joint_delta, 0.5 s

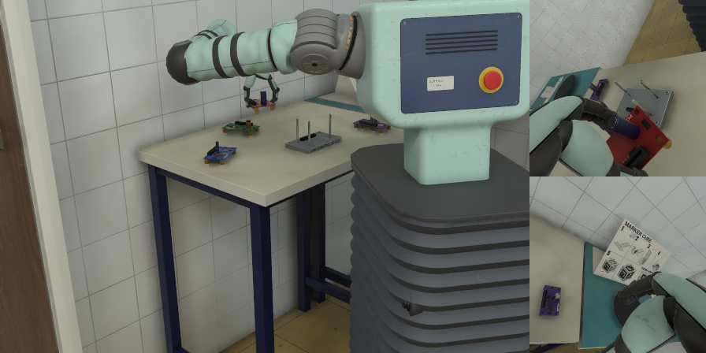R joints 119 67 -80 120 -126 98 -129, 466 -115 342, 0 0 -100, 100 0 0, 81, tips 13 -10 103, 18 89 104, 3 90 105. L joints 52 69 -39 87 137 -88 -37, 509 296 126, 0 0 -100, -13 99 0, 53, tips 14 -6 105, 20 -72 105, 5 -72 106. Torso joints 233. Base. Camera -1173 511 563, 93 -12 -36, -14 -99 -3

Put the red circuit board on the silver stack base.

R500501500501500500500500 L614370429424620257390485t500496500i500502500m500502500 B500500500
